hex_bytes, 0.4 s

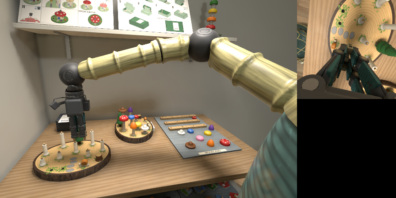R -270 319 561, 1 100 -1, -24 1 97, 11. Base. Camera 480, 1 29 96, 100 -4 0

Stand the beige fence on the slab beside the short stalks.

B53639A16800800800FFF800800800
